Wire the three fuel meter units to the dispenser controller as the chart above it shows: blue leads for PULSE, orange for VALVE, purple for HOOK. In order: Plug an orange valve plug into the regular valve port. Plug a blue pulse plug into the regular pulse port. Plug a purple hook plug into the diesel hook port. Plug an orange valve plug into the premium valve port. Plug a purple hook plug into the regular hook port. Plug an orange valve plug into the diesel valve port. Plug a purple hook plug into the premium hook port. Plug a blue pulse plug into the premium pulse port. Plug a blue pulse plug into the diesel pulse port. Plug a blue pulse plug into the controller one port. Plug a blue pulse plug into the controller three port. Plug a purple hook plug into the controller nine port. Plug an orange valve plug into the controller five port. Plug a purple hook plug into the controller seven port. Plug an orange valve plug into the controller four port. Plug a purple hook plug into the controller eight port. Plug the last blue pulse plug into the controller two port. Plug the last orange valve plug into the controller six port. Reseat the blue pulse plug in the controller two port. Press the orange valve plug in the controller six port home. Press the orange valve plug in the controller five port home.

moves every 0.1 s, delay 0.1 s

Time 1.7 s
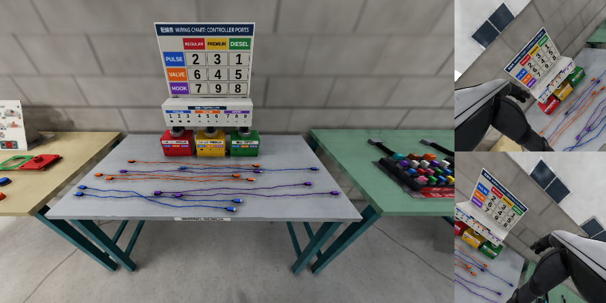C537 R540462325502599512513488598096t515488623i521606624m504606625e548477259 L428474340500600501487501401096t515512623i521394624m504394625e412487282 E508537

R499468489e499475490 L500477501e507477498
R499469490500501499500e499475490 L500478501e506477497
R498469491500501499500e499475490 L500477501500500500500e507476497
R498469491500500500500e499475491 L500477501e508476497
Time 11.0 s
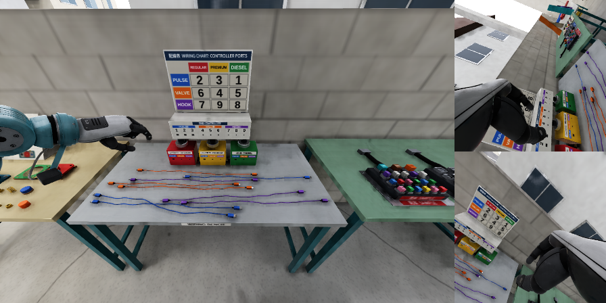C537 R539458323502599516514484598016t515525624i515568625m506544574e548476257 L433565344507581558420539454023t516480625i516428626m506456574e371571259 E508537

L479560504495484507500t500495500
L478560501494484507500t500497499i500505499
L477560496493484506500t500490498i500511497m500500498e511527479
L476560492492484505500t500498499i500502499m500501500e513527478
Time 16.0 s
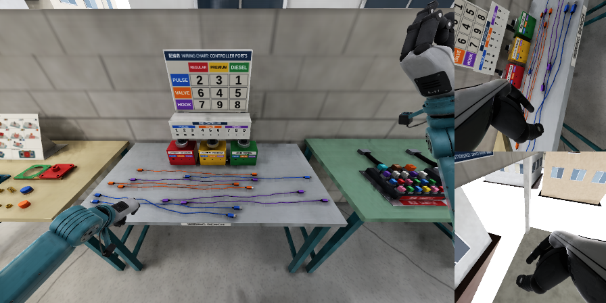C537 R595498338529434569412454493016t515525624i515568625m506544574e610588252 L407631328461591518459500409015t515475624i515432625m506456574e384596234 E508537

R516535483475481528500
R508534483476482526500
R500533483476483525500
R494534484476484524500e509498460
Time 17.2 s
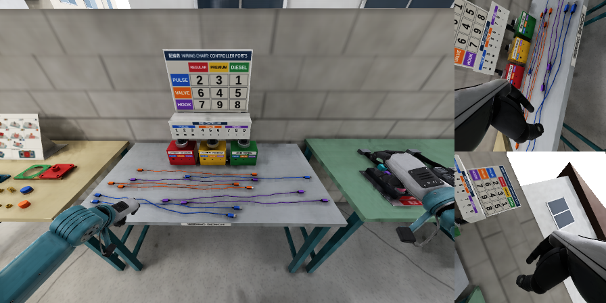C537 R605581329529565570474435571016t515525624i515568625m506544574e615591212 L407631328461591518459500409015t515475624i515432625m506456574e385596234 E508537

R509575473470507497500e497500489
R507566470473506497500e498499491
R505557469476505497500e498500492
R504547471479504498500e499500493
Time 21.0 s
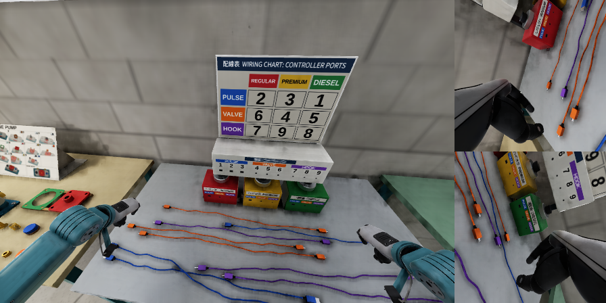C537 R610631301542591506484500599016t515525624i515568625m506544574e613591205 L407631328461591518459500409015t515475624i515432625m506456574e385596234 E508537

hold
hold
E494508
E480525
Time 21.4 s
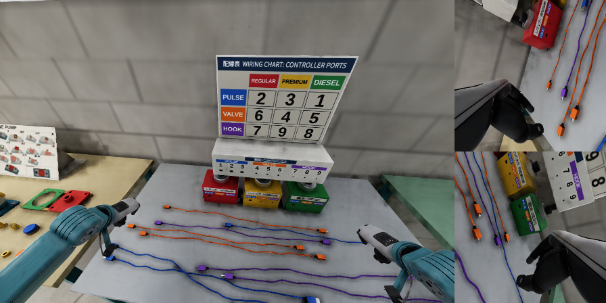C537 R610631302542591507484500599016t515525624i515568625m506544574e613591206 L407631328461590517459500409015t515475624i515432625m506456574e385595233 E507537

E469539
E470537
hold
hold
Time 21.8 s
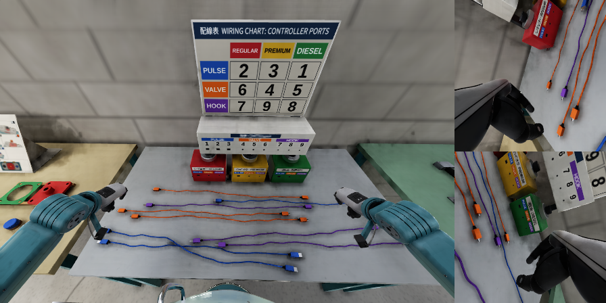C546 R600628317541591512472500596016t515525624i515568625m506544574e615588221 L395628318459591513471500404015t515475624i515432625m506456574e385593221 E500546

hold
hold
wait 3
R498504506497503502500
R495508512494506504500
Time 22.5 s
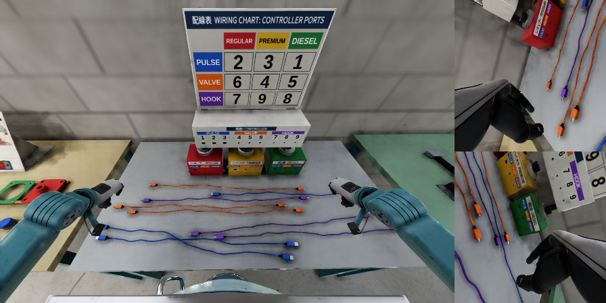C546 R599629318540591510473502596016t515525624i515568625m506544574e615589224 L395628317459590512471500404015t515475624i515432625m506456574e385592221 E500546

R492513520492510506500
R489517526491513506500
R485522533493514505500
R482526538498515502500
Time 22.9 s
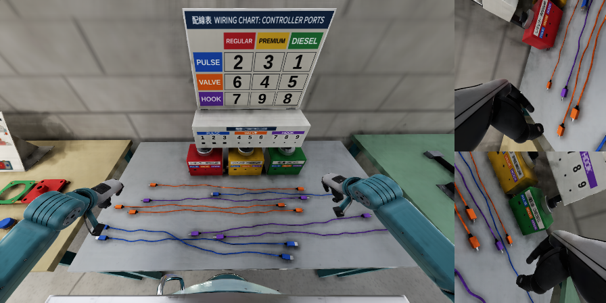C546 R595635326533594495487510599016t515525624i515568625m506544574e607597241 L395628317459590512471500404015t515475624i515432625m506456574e385592221 E500546

R480526537504512497500
R481524533509509492500
R485519524509505491500
R489514516507502493500
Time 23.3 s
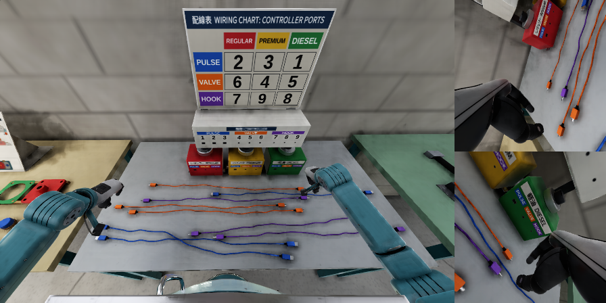C546 R588645341538592494503505600016t515525624i515568625m506544574e593604252 L395628317459590512471500404015t515475624i515432625m506456574e385592220 E500546

R495507509504501496500
hold
hold
hold
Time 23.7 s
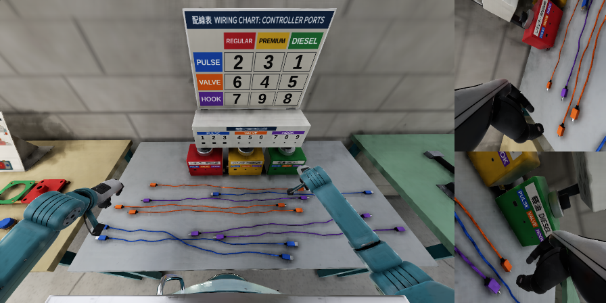C546 R586648344542591498505500600016t515525624i515568625m506544574e590605253 L395628317459590512471500404015t515475624i515432625m506456574e385592220 E500546

hold
hold
R501501499
hold
hold
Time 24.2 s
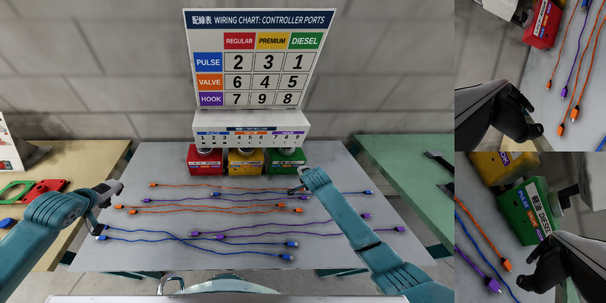C546 R586648344542591498505500600016t515525624i515568625m506544574e590605253 L395628317459591512471500404015t515475624i515432625m506456574e385592221 E500546

hold
R497512503500498500500t500502500i500499500
R495524505500496500500t500507499i501494499m500499498
R496527504500496500500t500502500i500498500m500499500
R499523501501497500500t500507498i501493498m500500498
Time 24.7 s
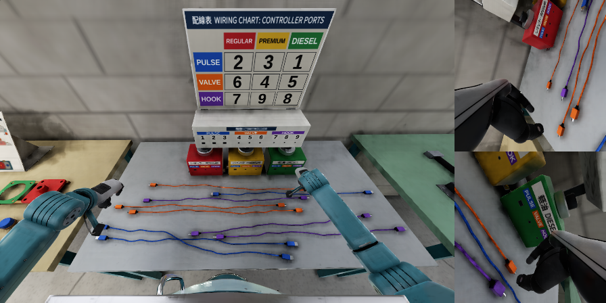C546 R585655345542591499501500600010t516529624i516564625m506543573e588606253 L395628317459591512471500404015t515475624i515432625m506456574e385592220 E500546

R500515500t500502501i500498501m500500501
R500507500t500503501
Ri499499501
R499501500t500504500i500495500
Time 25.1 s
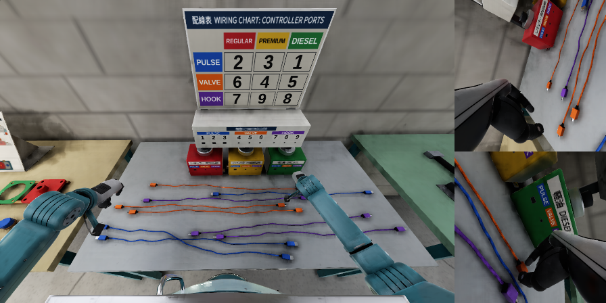C546 R585659346542591501499500600006t516532625i516563626m506543574e588606252 L395628317459590512471500404015t515475624i515432625m506456574e385592221 E500546

Rt499506500i500494500
hold
Rt500505500i500501500
Rt501506498i501493498
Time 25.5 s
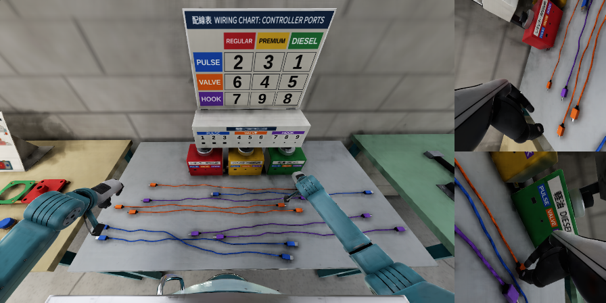C546 R585660346542591501499499600000t515536625i516558626m506543574e587606252 L395628317459590512471500404015t515475624i515432625m506456574e385592221 E500546

Rt501506497i501492497m500500498
R501493500500498500500t501507498i502491498m500500497
R500480499499495500500t501505498i501494498
R500465495500491500500t501505498i501495498m500500497
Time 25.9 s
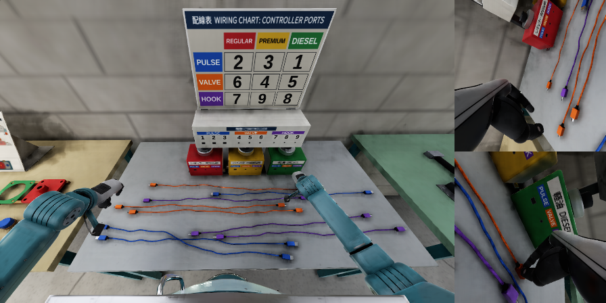C546 R585657345542591502497500600000t515541623i517553624m506543572e590605252 L395628317459591512471500404015t515475624i515432625m506456574e385592220 E500546

R500455486500486500500t501506498i501494498
R497462484500487500500t500501501i500499501m500500503
R497481491500493500500t499500502i499500502
R498496499499498500500t500502501i500498501
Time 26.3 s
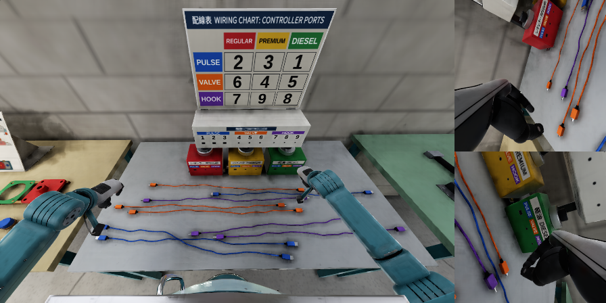C546 R584642341541591509480499598000t515540624i516553626m506543573e599601248 L395628317459590512471500404015t515475624i515432625m506456574e385592221 E500546

Rt500507498i501493498
R500500500500500500500t502518493i504481492m500500497
Rt501515494i502485494
Rt500502499i500501500m500500497
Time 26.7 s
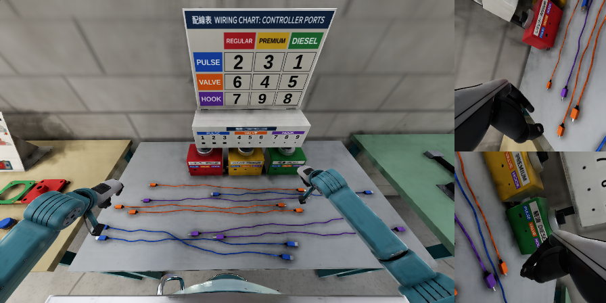C546 R584642341541591509480500598000t515540625i517549625m506543572e599601247 L395628317459591512471500404015t515475624i515432625m506456574e385592220 E500546

Ri500503501m500500498
Rt501505498i501497499m500500499
R502500499500503500500t501503499i501497499m500500501
R506501499500507500500t500501499i500499499m500500502
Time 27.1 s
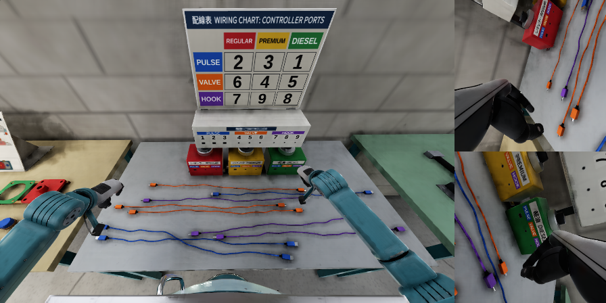C546 R584642341541591509480500598000t515541624i517553626m506543570e599601247 L395628317459590512471500404015t515475624i515432625m506456574e385592220 E500546

R506507504500512500500t500493500i499508500m500500504
R504516510500515500500t500487500i498514500
R502520512500514500500t500484500i498517500
R501517511500510500500i499511500
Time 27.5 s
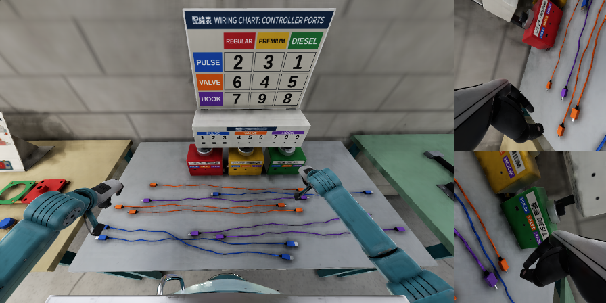C546 R586646343542591501498500600004t515533624i516561626m506543574e592605251 L395628317459590512471500404015t515475624i515432625m506456574e385592220 E500546

R501510507500505500500
R500505503t501498500
hold
R500500500
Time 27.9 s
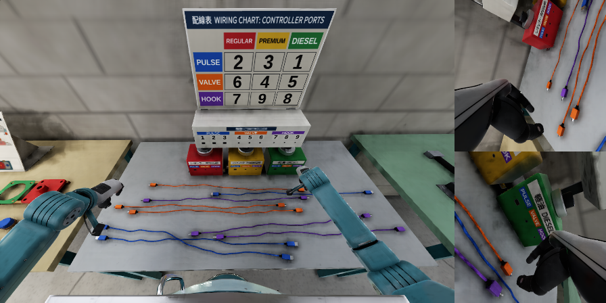C546 R586650345542591498505500600017t515524624i515569626m506543574e589605253 L395628317459590512471500404015t515475624i515432625m506456574e385592220 E500546

hold
R501503500500501500500
R501514500t500505499i500494499m500500499
R500524501500502500500t500502500i500499500m500500501
R500527501t500506499i500494499m500500499
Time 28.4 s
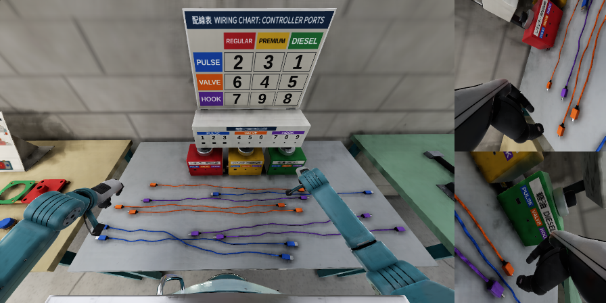C546 R586654345542591497506500600014t515526624i515567625m506543574e587606254 L395628317459590512471500404015t515475624i515432625m506456574e385592221 E500546

R500521501t500498501i500502501
R501512500t500502501i500497501m500501500
R500505500t500502501i500497501m500500501
R500502500500501500500t500504500i500494500
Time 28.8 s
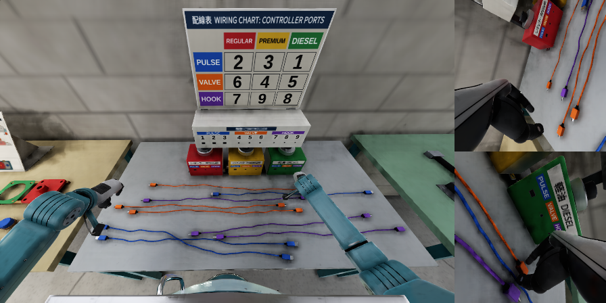C546 R587661346542591497507500600012t515527624i515566626m506544574e585607254 L395628317459591512471500404015t515475624i515432625m506456574e385592220 E500546

Rt500506500i500493500
Rt501506500i501493500
Ri501493500
Rt501503499i501495498
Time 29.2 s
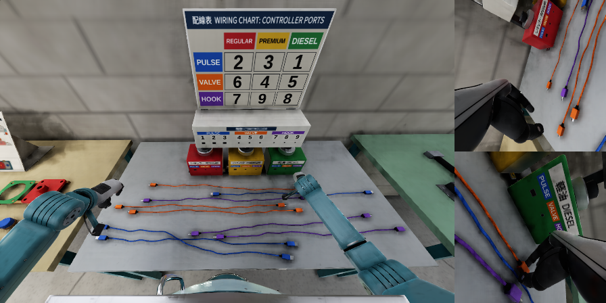C546 R586662346542591496508500600005t514531625i516559627m506543574e585607254 L395628317459591512471500404015t515475624i515432625m506456574e385592221 E500546

Rt502514496i502483494m500500498
Rt503525491i504474489m500500497
Rt504530489i506471487m500500497
Rm500500497
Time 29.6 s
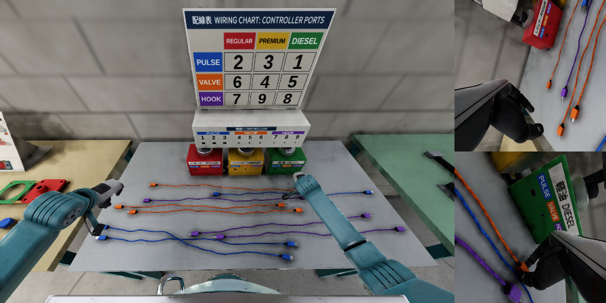C546 R586662346542591496508500600003t514532625i517555626m506544572e585607254 L395628317459591512471500404015t515475624i515432625m506456574e385592221 E500546

Ri505472486m500500497
Rm500500497
R500495499501498500500m500500497
R500484499501495500500
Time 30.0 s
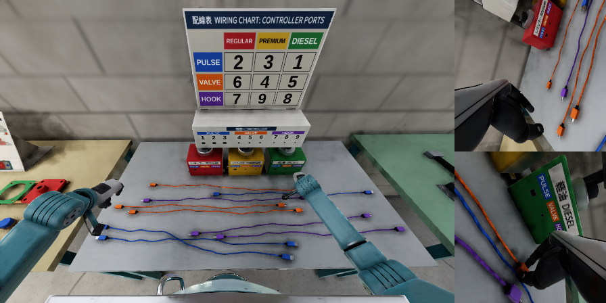C546 R586661346542591497508500600002t513532625i516555626m506544569e586607253 L395628317459591512471500404015t515475624i515432625m506456574e385592221 E500546

R495473498502491500500m500500497
R488468496504486500500
R478471493504482500500m500500497
R469477492504481500500
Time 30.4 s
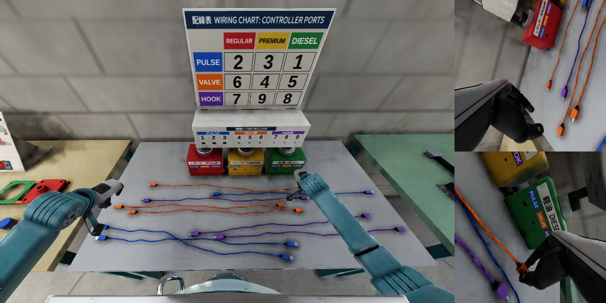C546 R581649344542590510488495599003t513532625i516555626m506544565e592605249 L395628317459591512471500404015t515475624i515432625m506456574e385592221 E500546

R463482491504481501500
R461484490503482501500m500501498e510496494
R460485490503481501500
R459487491503481501500
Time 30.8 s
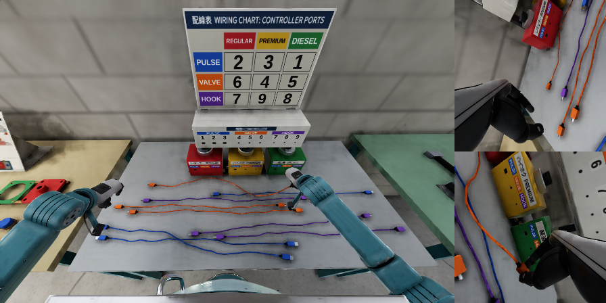C546 R567642341537590523465490593003t513532625i516555626m506544563e596603246 L395628317459591512471500404015t515475624i515432625m506456574e385592221 E500546

R458490491502481501500
R456491492501481501500
R455494492500481501500
R453497492499481500500
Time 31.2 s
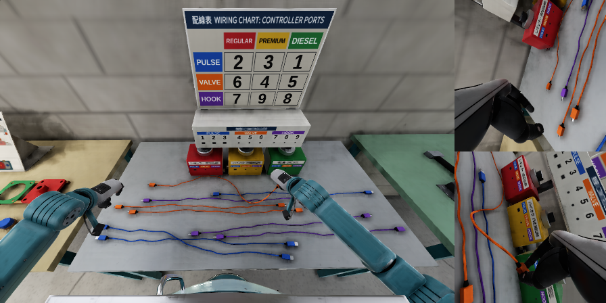C546 R546638338527589536438488577003t513532625i516555626m506545563e596603248 L395628317459590512471500404015t515475624i515432625m506456574e385592221 E500546

R452498492499481499500
R450500493498481499500
R450502493497481498500
R449502493497481497500
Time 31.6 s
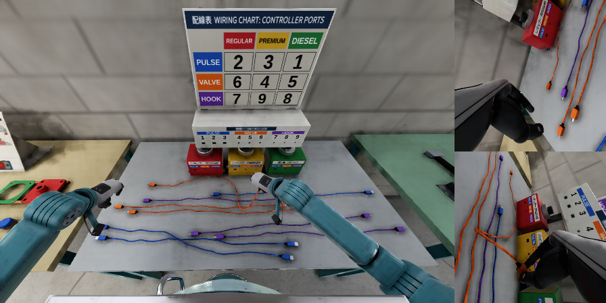C546 R527638335519590540421490560003t513532625i516555626m506545563e590604256 L395628317459590512471500404015t515475624i515432625m506456574e385592221 E500546

R449502493497481497500
R449502493498482496500
R451501493498484496500
R456501493498488497500
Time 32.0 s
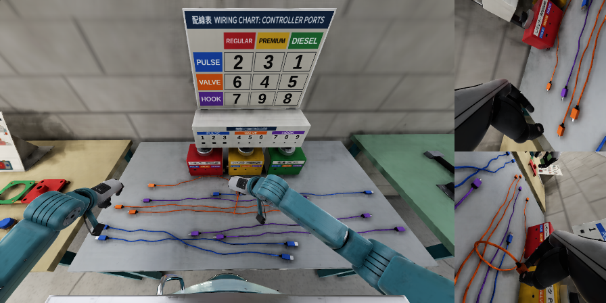C546 R505639332514590541407497537003t513532625i516555626m506545563e579604266 L395628317459590512471500404015t515475624i515432625m506456574e385592221 E500546

R468501495499492498500
R485500498
hold
hold
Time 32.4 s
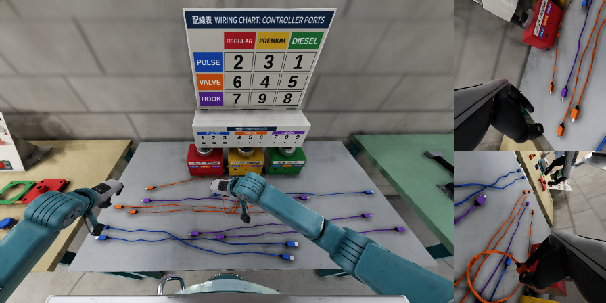C546 R495639331512590541404500528003t513532625i516555626m506545563e573604270 L395628317459590512471500404015t515475624i515432625m506456574e385592220 E500546

hold
hold
hold
hold
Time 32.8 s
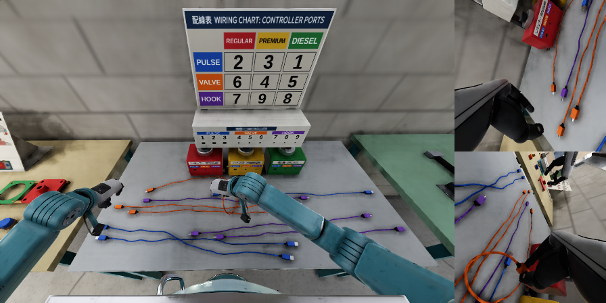C546 R495639331512590541404500528003t513532625i516555626m506545563e573604270 L395628317459591512471500404015t515475624i515432625m506456574e385592220 E500546

hold
R499500501
hold
R500500500
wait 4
B506506502
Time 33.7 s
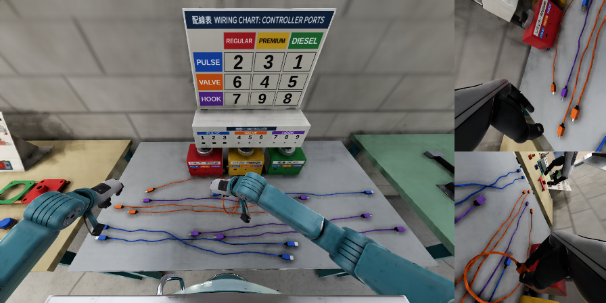C546 R495639331512590541404500528003t513532625i516555626m506545563e573604270 L395628317459590512471500404015t515475624i515432625m506456574e385592220 E500546

B513514504
Rt506530488 B516517504
B512512503
hold
